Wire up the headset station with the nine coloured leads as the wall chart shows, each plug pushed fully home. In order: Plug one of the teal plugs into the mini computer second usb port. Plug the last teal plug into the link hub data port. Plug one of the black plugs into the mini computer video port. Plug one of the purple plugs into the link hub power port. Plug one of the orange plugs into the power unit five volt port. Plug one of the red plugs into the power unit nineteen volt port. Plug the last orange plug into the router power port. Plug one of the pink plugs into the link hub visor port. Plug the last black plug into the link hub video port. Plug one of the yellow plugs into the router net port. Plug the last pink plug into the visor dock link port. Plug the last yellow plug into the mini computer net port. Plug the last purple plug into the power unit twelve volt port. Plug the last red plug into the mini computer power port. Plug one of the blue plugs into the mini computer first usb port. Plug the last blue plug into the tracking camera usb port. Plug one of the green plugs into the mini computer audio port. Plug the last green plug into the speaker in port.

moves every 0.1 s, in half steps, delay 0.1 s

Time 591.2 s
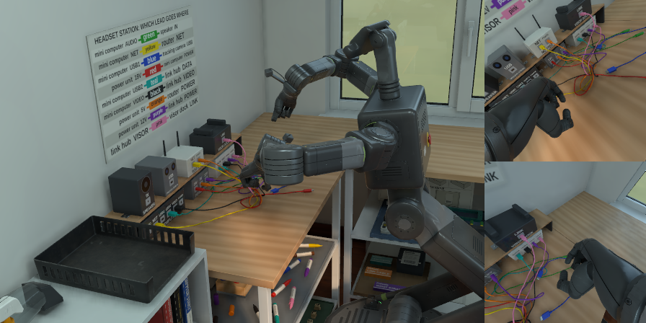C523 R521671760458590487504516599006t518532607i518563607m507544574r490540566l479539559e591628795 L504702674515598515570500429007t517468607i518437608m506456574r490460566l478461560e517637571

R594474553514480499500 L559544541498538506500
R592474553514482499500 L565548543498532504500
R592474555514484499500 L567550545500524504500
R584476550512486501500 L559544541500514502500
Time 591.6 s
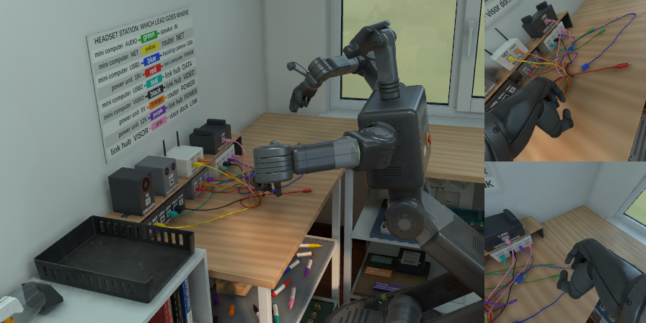C523 R541665772459591491489505599006t518532607i518563607m507544574r490540566l479539559e622632803 L517713684515599508550499413007t517468607i518437608m506456574r490460566l478461560e509641584

R573482544508488501500 L546532530
R558484532506492500500 L527516516
R544488523504496498500 L512506505
R523492512
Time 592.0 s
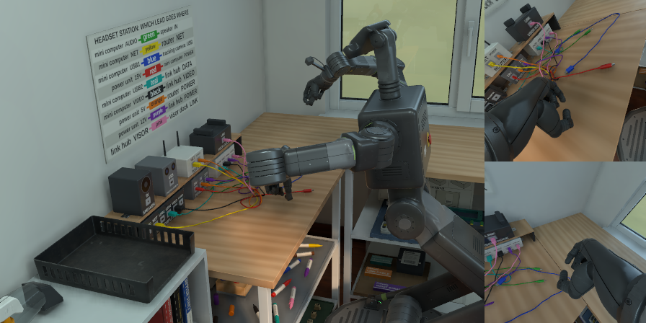C523 R554663780460591493483501599006t518532607i518563607m507544574r490540566l479539559e639639803 L523717688515599508548500412007t517468607i518437608m506456574r490460566l478461560e506646590

R508496503
R500498498502500500500
hold
hold
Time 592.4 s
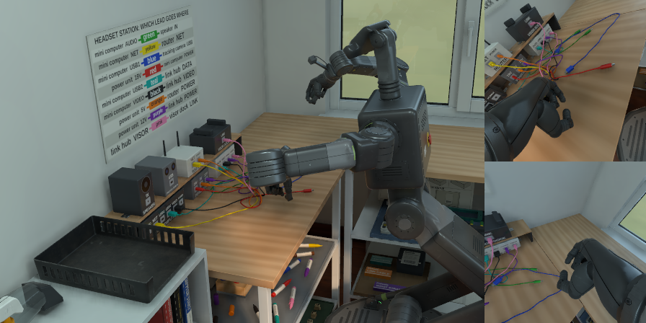C523 R555662781460591493483500598006t518532607i518563607m507544574r490540566l479539559e640640802 L523718688515599508548500412007t517468607i518437608m506456574r490460566l478461560e506646590

hold
hold
R500498496 L498500494
R498498496
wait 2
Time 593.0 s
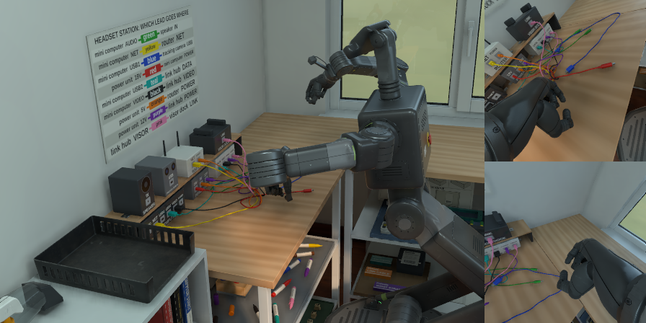C523 R554662781460591493483500598006t518532607i518563607m507544574r490540566l479539559e640640803 L523718687515599508548500412007t517468607i518437608m506456574r490460566l478461560e506646589

hold
B500500497
B500500487
B500500471
B500500454
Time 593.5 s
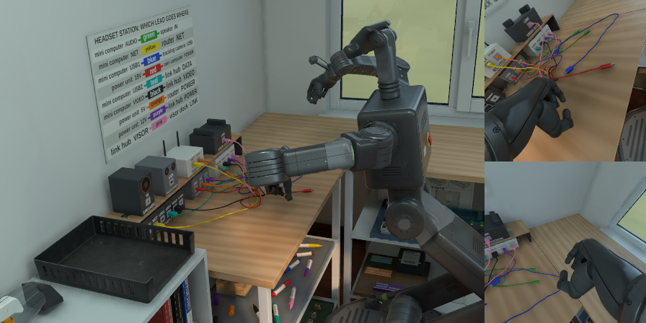C523 R558662783460591495486500599006t518532607i518563607m507544574r490540566l479539559e645640802 L524718691515599507544500410007t517468607i518437608m506456574r490460566l478461560e504646593

B500500440
B501500433
B501500430
B501500432
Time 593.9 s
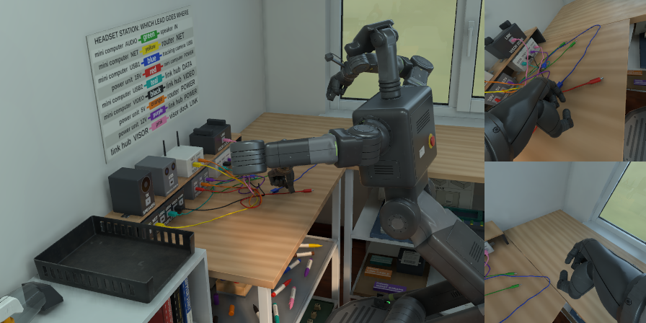C523 R578662790459591501502500600006t518532607i518563607m507544574r490540566l479539559e662640797 L529718705516599505530500405007t517468607i518437608m506456574r490460566l478461560e495646609

B500500439
B500500452
B500500467
B500500485
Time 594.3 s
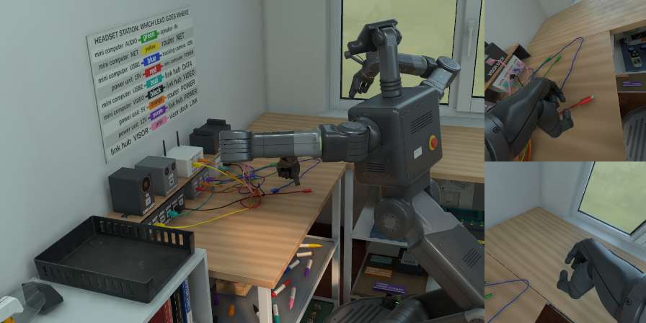C523 R598662795460591508518500598006t518532607i518563607m507544574r490540566l479539559e685640786 L536718719517599502514500401007t517468607i518437608m506456574r490460566l478461560e486646631

hold
hold
hold
hold
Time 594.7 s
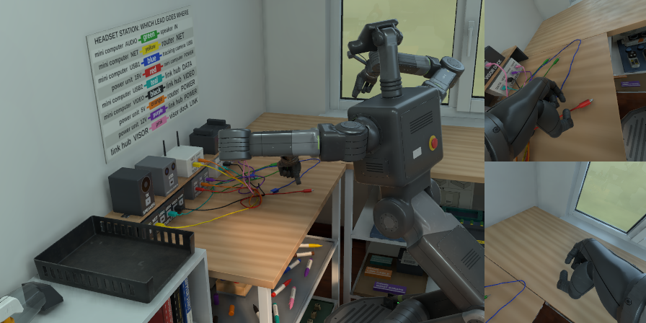C523 R600662795460591508520500598006t518532607i518563607m507544574r490540566l479539559e688640784 L537718720517599502512500401007t517468607i518437608m506456574r490460566l478461560e486646634

L506508500
L514520503
L516534505
L514540505500502500500
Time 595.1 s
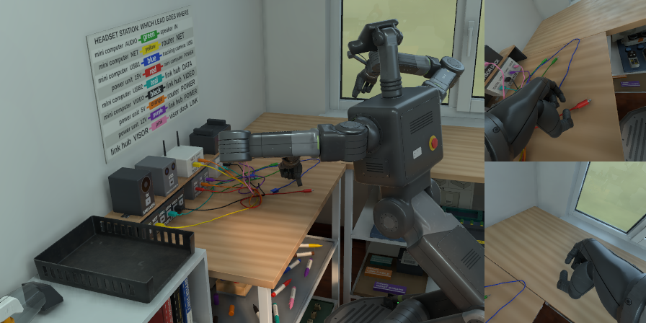C523 R600662795460591508520500598006t518532607i518563607m507544574r490540566l479539559e688640785 L539720720517599502512500401007t517468607i518437608m506456574r490460566l478461560e486648636

L510534503
L508526501
L506520498
L504520498
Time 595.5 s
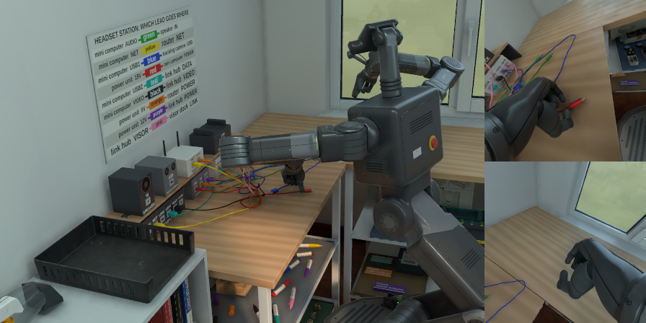C523 R600662795460591508520500598006t518532607i518563607m507544574r490540566l479539559e688640785 L541728721517599502511500401007t517468607i518437608m506456574r490460566l478461560e486655639

L502514498
L502510498
hold
hold
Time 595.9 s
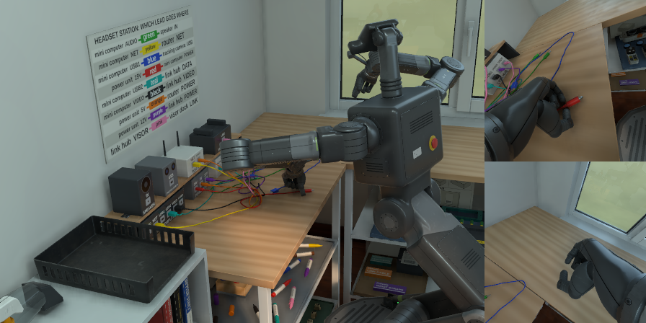C523 R600662795460591508520500598006t518532607i518563607m507544574r490540566l479539559e688640785 L541730721517599502511500401007t517468607i518437608m506456574r490460566l478461560e486656639

hold
Lt500495500i500505500
hold
Li500505500
Li501505500
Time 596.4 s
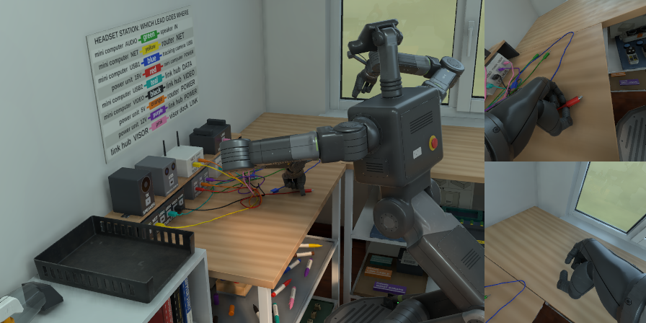C523 R600662795460591508520500598006t518532607i518563607m507544574r490540566l479539559e688640785 L541730721517599502511500401000t517464607i518441608m506456574r490460566l478461560e486657639

Li501505500
Lt500499500i501505500
Lt501498497i501505497
Lt502486490i503514489m500500498r500500497l501499498
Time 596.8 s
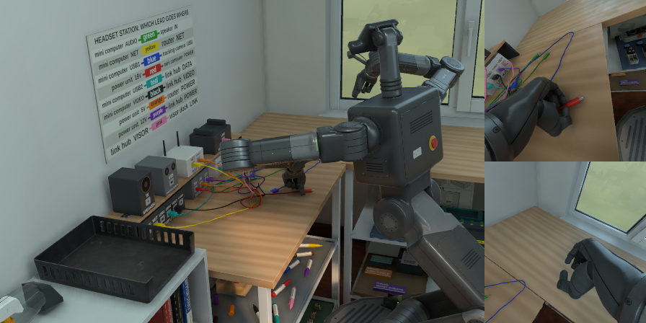C523 R600662795460591508520500598006t518532607i518563607m507544574r490540566l479539559e688640785 L541730721517599502511500401000t517464607i519446608m506456574r490460566l478461560e486657639

Lt504474480i505524479m500500497
Lt504473479i506525478m500500497r500500497l501499497
Lt505474481i506524480m500500497r500500497
Lm500500497r500500497l500500498
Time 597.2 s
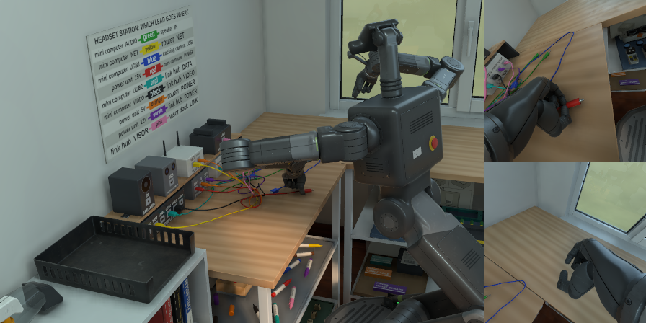C523 R600662795460591508520500598006t518532607i518563607m507544574r490540566l479539559e688640785 L541730721517599502511500401000t517461604i520448606m506456570r490460563l479460557e486657639

Lt505474480i506524480m500500497r500500497l500500498
Lt505473479m500500497r500500497l500500498
hold
L500496498i506525479m500500497r500499497l500499498
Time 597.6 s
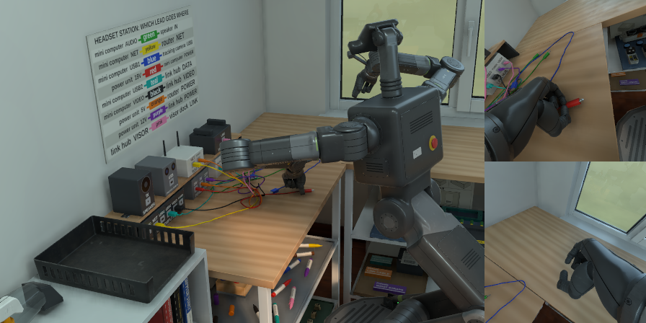C523 R600662795460591508520500598006t518532607i518563607m507544574r490540566l479539559e688640785 L541730721517599502511500401000t517461605i519447606m506456567r490460559l479460554e486657639

L500490498
L502482500t506473478i507526478m500500497l500499498
L516484501
L532488502m500499498r499499499l500499498
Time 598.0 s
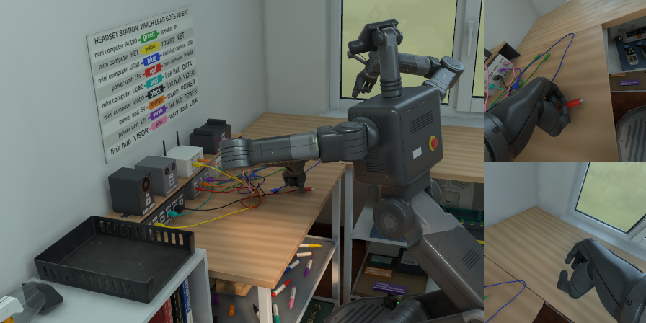C523 R600662795460591508520500598006t518532607i518563607m507544574r490540566l479539559e688640785 L542728722517599502512500401000t517460605i519447607m506456564r490459557l478459552e486656640

L550494504500498500500
L560492506502496498500
L570494507502494498500r500498499e514526559
L570492507500494498500
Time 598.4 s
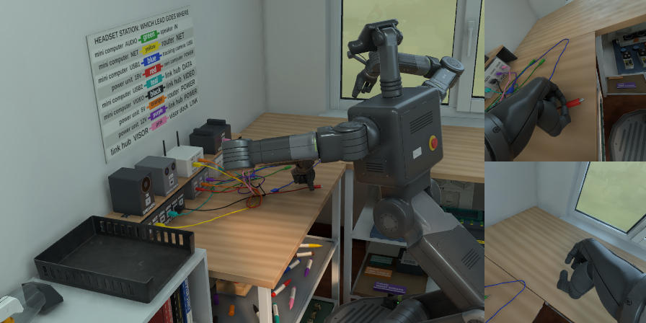C523 R600663795460591508520500598006t518532607i518563607m507544574r490540566l479539559e688640785 L551727723517598502513500401000t517460605i519447607m506455563r490458556l478458551e487659646

L570492507500492498500
L570492507500492498500
L568492505
L560490504500496500500
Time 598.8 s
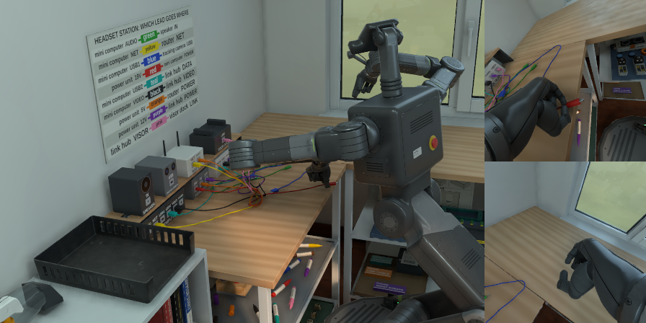C523 R600663795460591508520500598006t518532607i518563607m507544574r490540566l479539559e688640785 L567725725518598503518500402000t517460605i519447607m506455563r490457556l478458551e493666662

L548492502
L536494503
L522496502
L510498499
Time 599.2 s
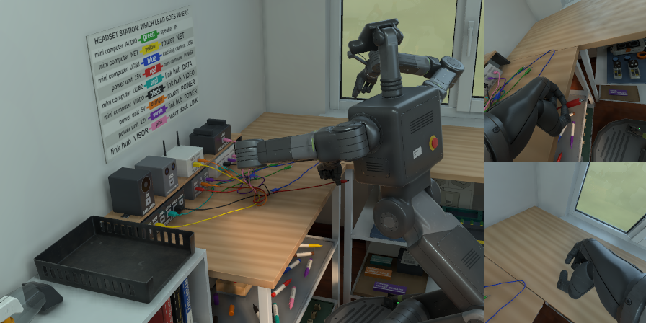C523 R600663795460591508520500598006t518532607i518563607m507544574r490540566l479539559e688640785 L574725726518598503520500402000t516460605i519447607m506455563r490457556l478458551e496668669

hold
hold
hold
L477492506
L455484513502498498500
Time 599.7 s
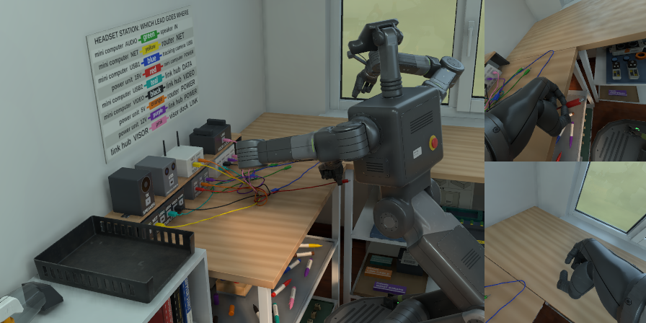C523 R600662795460591508520500598006t518532607i518563607m507544574r490540566l479539559e688640785 L575725726518598503520500402000t516460605i519447607m506455563r490457556l478458551e497668670

L428474519502490498500
L416472518500480498500
L415470516500470498500
L419472512500464498500
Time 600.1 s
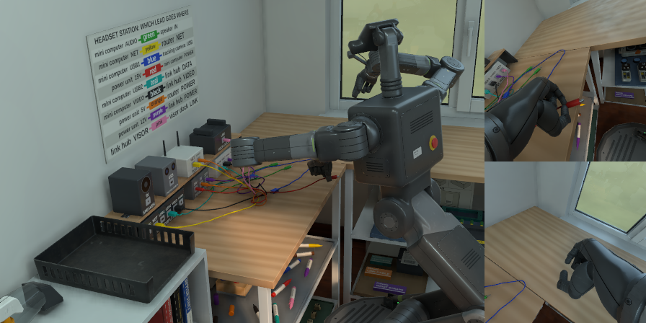C523 R600662795460591508520500598006t518532607i518563607m507544574r490540566l479539559e688640785 L561720730519598505528500404000t516460605i519447607m506455563r490457556l478458551e491662660

L427472507500460498500
L431474505500460496500
L438474499500458496500
L440476498500460498500
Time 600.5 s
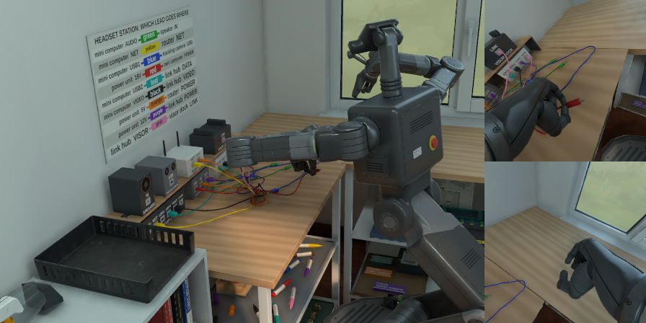C523 R600663795460591508520500598006t518532607i518563607m507544574r490540566l479539559e688640785 L546715731519598511553499415000t516460605i519447607m506455563r490457556l478458551e489659654

L444478494500458498500
L444480492502460498500
L449480488502460498500
L449480486502460498500e495488488
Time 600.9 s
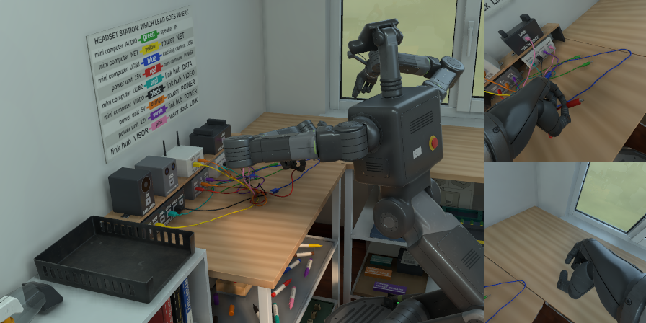C523 R600663795460591508520500598006t518532607i518563607m507544574r490540566l479539559e688640784 L535711731517597517574498433000t516461605i519447607m506455563r490457556l478458551e488658650

L453482484502460498500
L451484480502458498500
L453484478502458498500
L456486477502460498500
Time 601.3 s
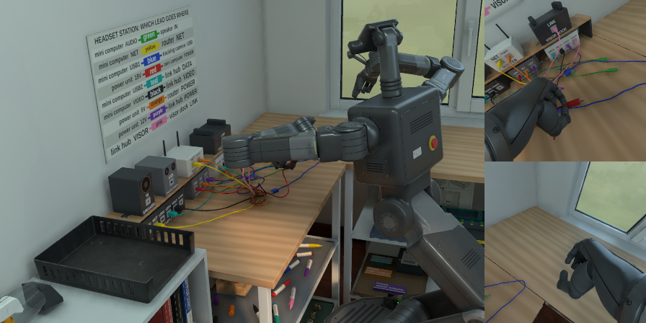C523 R600663795460591508520500598006t518532607i518563607m507544574r490540566l479539559e688640785 L525708728513597522590498457000t516461606i519447607m506455563r490457556l478458551e487657648

L458488475502460498500
L458488473502460498500
L458488471502458498500
L458490469502458498500
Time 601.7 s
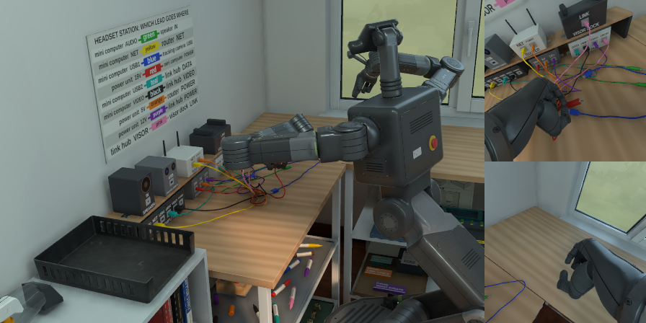C523 R600662795460591508520500598006t518532607i518563607m507544574r490540566l479539559e688640785 L517705723508596527598497483000t516461606i519447607m506455563r490457556l478458551e487657646

L460492469502460500500e497480490
L462492467502460500500e495460492
L462492467504460500500e496448494
L462494467504460498500t505474480i506525480e497450490
